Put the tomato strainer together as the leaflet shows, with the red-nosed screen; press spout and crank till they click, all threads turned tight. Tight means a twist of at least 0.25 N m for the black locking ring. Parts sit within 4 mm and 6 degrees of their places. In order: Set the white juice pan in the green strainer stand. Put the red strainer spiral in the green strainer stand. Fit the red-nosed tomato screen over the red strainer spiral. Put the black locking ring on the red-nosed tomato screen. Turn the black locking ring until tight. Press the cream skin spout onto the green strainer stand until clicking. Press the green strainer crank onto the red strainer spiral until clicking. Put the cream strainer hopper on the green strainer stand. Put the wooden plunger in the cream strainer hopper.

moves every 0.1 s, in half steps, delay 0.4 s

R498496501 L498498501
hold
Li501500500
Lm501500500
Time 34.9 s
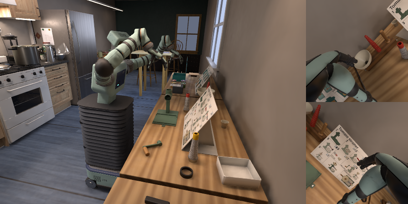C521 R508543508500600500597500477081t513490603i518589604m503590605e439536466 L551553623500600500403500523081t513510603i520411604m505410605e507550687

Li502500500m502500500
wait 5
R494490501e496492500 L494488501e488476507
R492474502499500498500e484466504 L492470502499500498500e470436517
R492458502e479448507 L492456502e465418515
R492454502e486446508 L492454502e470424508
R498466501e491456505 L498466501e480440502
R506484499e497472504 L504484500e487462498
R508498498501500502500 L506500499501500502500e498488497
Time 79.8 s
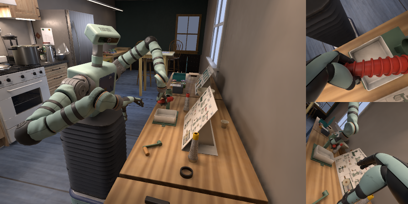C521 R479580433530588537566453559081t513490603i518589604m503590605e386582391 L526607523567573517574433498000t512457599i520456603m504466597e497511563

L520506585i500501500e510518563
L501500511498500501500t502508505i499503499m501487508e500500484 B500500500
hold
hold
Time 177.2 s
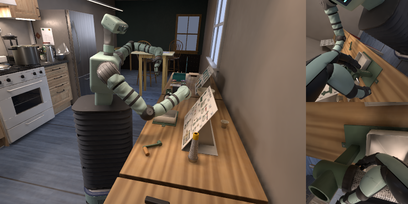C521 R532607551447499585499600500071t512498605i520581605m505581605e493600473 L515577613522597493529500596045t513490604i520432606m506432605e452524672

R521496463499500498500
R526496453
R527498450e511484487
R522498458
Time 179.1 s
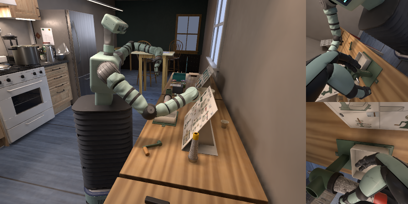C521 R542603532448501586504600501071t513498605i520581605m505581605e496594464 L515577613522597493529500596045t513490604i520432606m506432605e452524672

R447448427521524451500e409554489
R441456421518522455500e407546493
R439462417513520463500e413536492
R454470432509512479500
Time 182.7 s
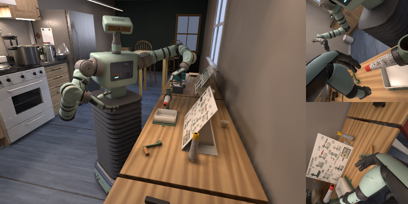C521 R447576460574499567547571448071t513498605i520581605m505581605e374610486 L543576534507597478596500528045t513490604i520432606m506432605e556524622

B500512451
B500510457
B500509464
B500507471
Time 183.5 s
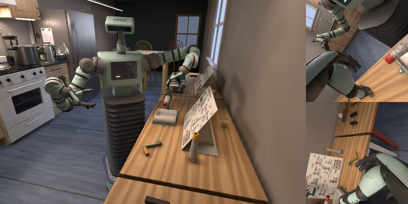C521 R420576467592499540528571436071t513498605i520581605m505581605e358610517 L534576507499597477600500496045t513490604i520432606m506432605e576524584

hold
L499478503i500499500m500499500
L506456503t500506500i500493500m500493500
L526434497t500512500i500488500m500488500
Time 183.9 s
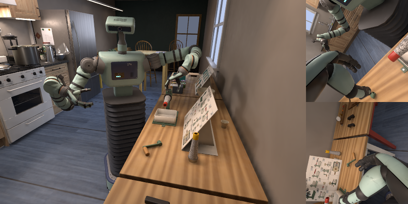C521 R417576469593499536526572435071t513498605i520581605m505581605e357610522 L533577504498597477600500492045t513490604i520432606m506432605e577524578

L550422490500498500500
L573430482503492501500
L591448474505482502500
L602470473506472503500
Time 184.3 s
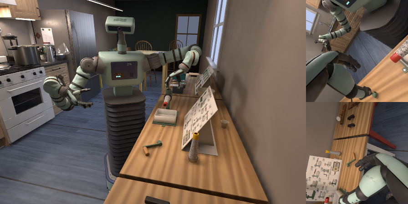C521 R417576469593499536526572435071t513498605i520581605m505581605e357610522 L533572504498597477600500492048t513490604i520431606m506431605e577523579

L605486475508462502500
L608498480508456502500
L608510485508452502500
L608524492509448504500
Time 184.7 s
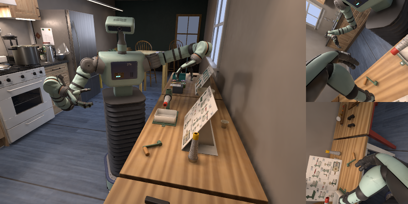C521 R417576469593499536526571435071t513498605i520581605m505581605e357610522 L549557500499598478600501499068t512501604i520421606m506420605e576521578

L607534499508448502500
L602544507505448502500e504514500
L597552514505448502500e505516504
L591560522503452501500e506520510
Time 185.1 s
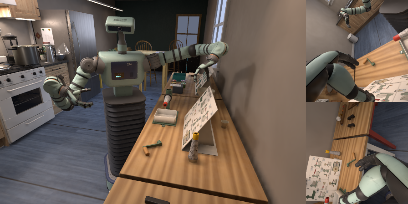C521 R417576469593499536526571435071t513498605i520581605m505581605e357610522 L576558495501599486593504535069t512502604i520420606m506420605e576522575

L580570528501458497500
L572578533502462495500
L563584538500466496500
L553590537499470494500
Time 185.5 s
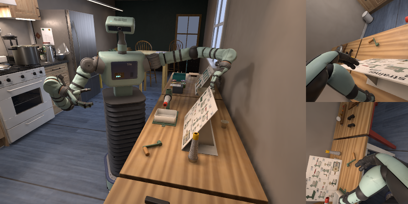C521 R417576469593499536526571435071t513498605i520581605m505581605e357610522 L598569496502600492573504569069t512502604i520420606m506420605e577526575

L546596536501474493500
L537600532501480493500
L529602527501484493500
L523604521501486493500
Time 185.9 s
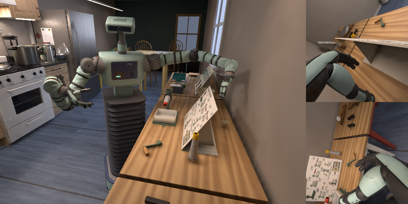C521 R417576469593499536526572435071t513498605i520581605m505581605e357610522 L614587504506600493551503586069t512502604i520420606m506420605e579531579

L517600513500490496500
L511578508501494497500
L505552504501496497500
L499522503
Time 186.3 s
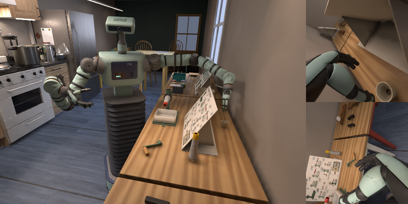C521 R417576469593499536526571435071t513498605i520581605m505581605e357610522 L622609510511599495539501592069t512502604i520420606m506420605e580540581

L497504502
hold
L498496501
L498498501
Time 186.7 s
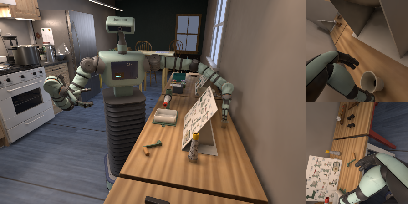C521 R418576469593499536526572435071t513498605i520581605m505581605e357610522 L624625511512599496534500594069t512502604i520420606m506420605e580550577

L500508500
L503518501
L503528501
L504538500
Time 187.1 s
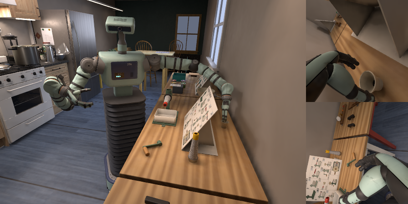C521 R417576469593499536526571435071t513498605i520581605m505581605e357610522 L624625511513599495534500594069t512502604i520420606m506420605e580550577

L503540498
L502536499
L502524499
L501514502
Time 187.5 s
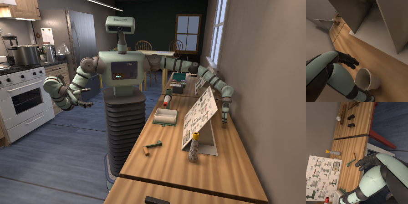C521 R417576469593499536526572435071t513498605i520581605m505581605e357610522 L625630511513599495535500594069t512502604i520420606m506420605e579554575

L498506501
hold
hold
hold
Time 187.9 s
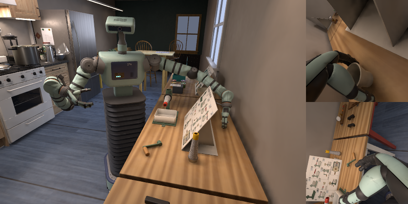C521 R417576469593499536526572435071t513498605i520581605m505581605e357610522 L626638510512599495535500594069t512502604i520420606m506420605e577563569

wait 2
L496496500
hold
L497494499
hold
L497496502
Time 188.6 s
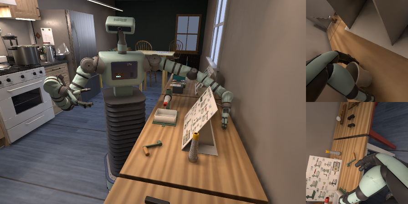C521 R417576469593499536526572435071t513498605i520581605m505581605e357610522 L626639510513599495534500594069t512502604i520420606m506420605e577564568

Lt500497500i500501500m500502500
Lt500494500i500504500m500505500
Lm500505500
Lt500494500i500504500m500505500
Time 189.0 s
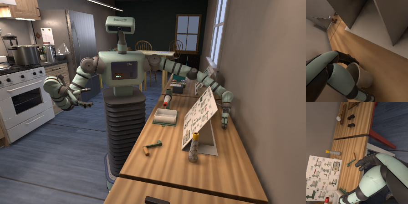C521 R417576469593499536526572435071t513498605i520581605m505581605e357610522 L626639510513599495534500594069t512502604i520420606m506420605e577564568

Lt500494500i500504500m500505500
Lt500494500i500504500m500505500
Lt500495500i500504500m500505500
Lt500495500i500504500m500505500
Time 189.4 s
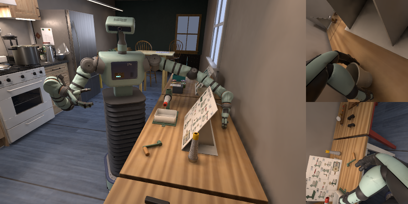C521 R417576469593499536526571435071t513498605i520581605m505581605e357610522 L626639510513599495534500594060t513497604i520424606m506425605e577564569

Lt500495500i500504500m500505500
Li500505500m500505500
Lt500496500i500505500m500505500
Lt500496500i500505500m500505500
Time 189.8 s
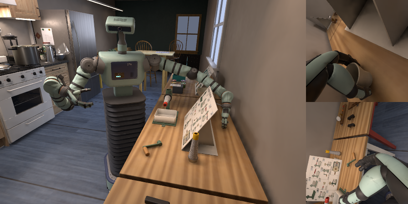C521 R417576469593499536526572435071t513498605i520581605m505581605e357610522 L626639510513599495534500594050t513491604i520428606m505430605e577564569

Li500505500m500505500
Lt500496500i500505500m500505500
Lt500496500i500506500m500505500
Lt500501500i500506500m500500499
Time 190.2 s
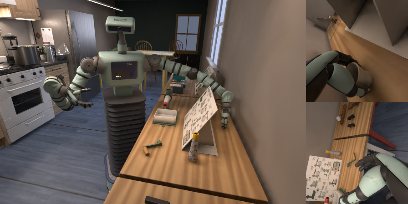C521 R417576469593499536526572435071t513498605i520581605m505581605e357610522 L626639510513599495534500594038t513486604i520434606m505437605e577564569

Li500506500m500499500
Lt501486497i499507498m500508497
Lt503470491i499512496m499515495
Lt502475493i499509497m499511496
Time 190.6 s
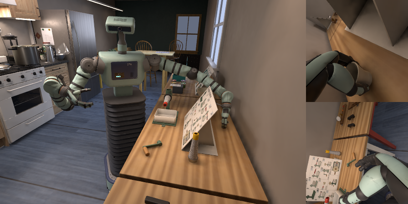C521 R417576469593499536526572435071t513498605i520581605m505581605e357610522 L626639510513599495534500594031t513483604i520440606m505440606e577564569

Lt502475492i499511497m500512496
L497490504t503472490i498513496m500514495
L498482505t503470489i498515495m500515494
L498468505
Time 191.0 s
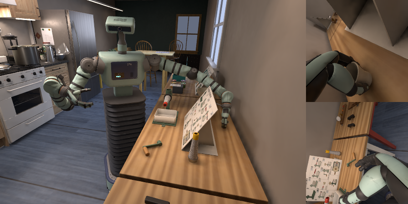C521 R417576469593499536526572435071t513498605i520581605m505581605e357610522 L626639510513599495534500594026t513481604i520443605m505442605e577564569

L497454504
L497452502
L497460502
L499476503
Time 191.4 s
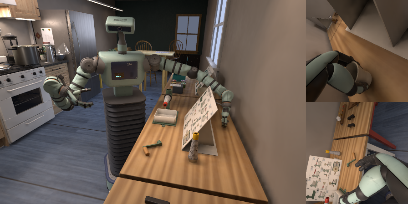C521 R417576469593499536526572435071t513498605i520581605m505581605e357610522 L626637510513599496534500594026t513480604i521443605m505441605e577562570

L498490501
hold
hold
L497476502
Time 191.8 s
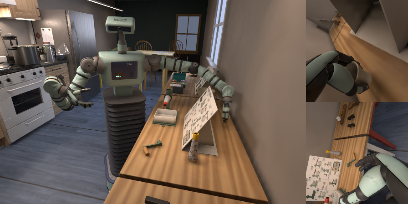C521 R417576469593499536526571435071t513498605i520581605m505581605e357610522 L626629510513599496534500594026t513480604i521443605m505441605e579555574

L496452500
L492424498503502498500
L487398493508502498500t504469487i497516495m499517493
L481386490513504499500t505465485i496518494m499519492
L473384485516506500500t505462481i496520492m499521490
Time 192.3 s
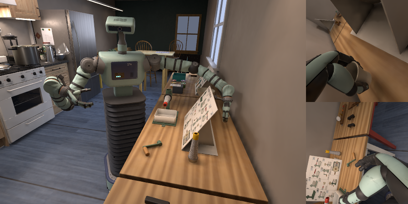C521 R418576469593499536526572435071t513498605i520581605m505581605e357610522 L626628510513599496534500594026t513480604i521443605m505441605e580553575

L464386481521506500500t505460480i496521492m500521490
L455392477523506501500e488444475
L444398474528506500500t505461480
L433404471531508498500
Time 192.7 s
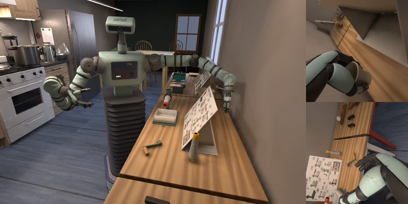C521 R417576469593499536526571435071t513498605i520581605m505581605e357610522 L624607509514599501536494593025t513480604i521443605m504442605e580539578

L419418470536508498500
L405432471540508498500
L395452472545508498500
L387472474546506500500t502461480
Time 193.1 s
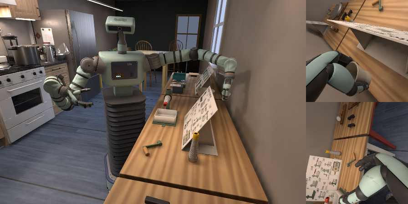C521 R417576469593499536526571435071t513498605i520581605m505581605e357610522 L616586505515598515540481590025t513480604i518442605m504442605e578527575

L383492479545506498500
L382510486544504496500
L386528493544502496500
L389540498541502495500
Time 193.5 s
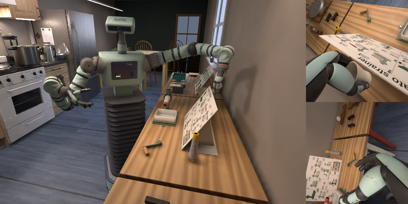C521 R417576469593499536526572435071t513498605i520581605m505581605e357610522 L598570500518590540544456578025t515479604i518442605m504442605e572518564

L394548503536502495500
L398556507534500495500e460520438
L402562514533500493500
L406566516532500491500t502461481
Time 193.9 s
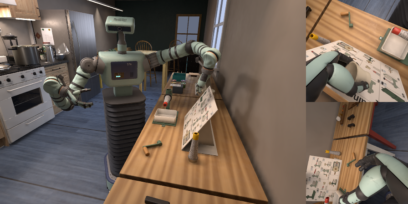C521 R417576469593499536526572435071t513498605i520581605m505581605e357610522 L570571496523568570545429554025t514479604i518442605m504442605e565515549

L411570521530500492500
L414576526528500493500
L420576534527500491500
L432572538527500491500
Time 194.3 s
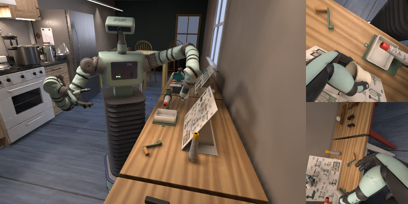C521 R417576469593499536526572435071t513498605i520581605m505581605e357610522 L547583498527545585541415532025t514479604i518442605m504442605e556520535

L454552537520500495500
L477530533512500498500
L491514521505500497500
L500502509502500499500
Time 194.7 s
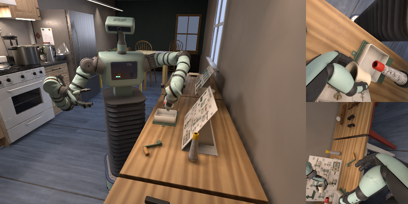C521 R417576468593499536526572435071t513498605i520581605m505581605e357610522 L528599503530521593534407510025t512479604i518442605m504442605e547532523

L502498503
hold
hold
Lt503462481i499522492
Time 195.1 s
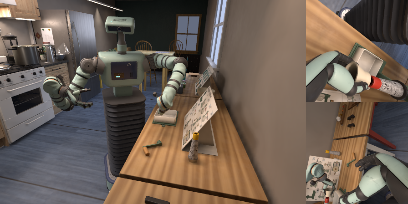C521 R417576469593499536526571435071t513498605i520581605m505581605e357610522 L521607509531509595531405499025t512479604i518442605m504442605e544539520

L502498503
L503498505
hold
L502498503
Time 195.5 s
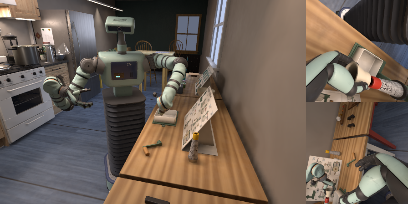C521 R417576468593499536526572435071t513498605i520581605m505581605e357610522 L521607510531509595531405499025t512479604i518442605m504442605e544539520

hold
L501498502m500522489
L500498504
L502496508498500501500
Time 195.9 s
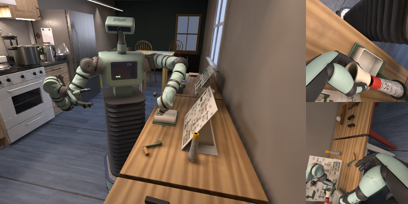C521 R417576469593499536526571435071t513498605i520581605m505581605e357610522 L521607510531509595531405499025t510479604i519442605m504441605e544539520

L502494512
L503494517
L504496519498498501500
L504498516m503523489
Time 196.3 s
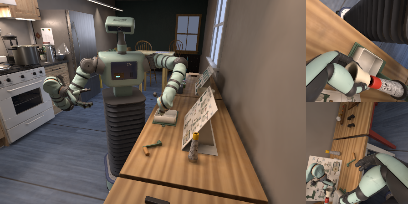C521 R417576469593499536526572435071t513498605i520581605m505581605e357610522 L521608510531509595531405499025t510479604i519442605m502442605e544539520

L504498516
L505498520
L505498525m506523488
L508498530
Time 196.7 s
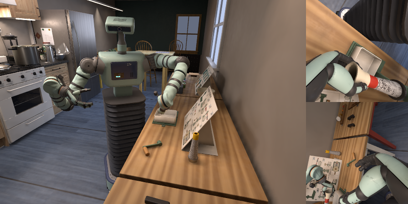C521 R417576469593499536526571435071t513498605i520581605m505581605e357610522 L522607513530510595532405500024t510479604i519442605m502442605e547538522

L510498534
L510500529t510461481i497519493m497521490
L511500528
L513500532
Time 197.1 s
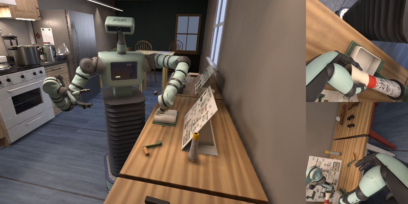C521 R417576468593499536526572435071t513498605i520581605m505581605e357610522 L522607515530510595532405500024t507479603i519444605m504441606e549538524

L514502529
hold
hold
hold
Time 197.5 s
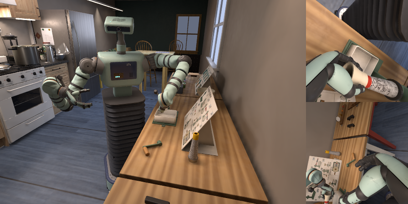C521 R416576468593499536526572435071t513498605i520581605m505581605e357610522 L522607518530511595532405500024t504480603i519445604m503442605e551537526

L512502516
L509500511
L507500505499500498500
L506502499
L506502494
L505500493
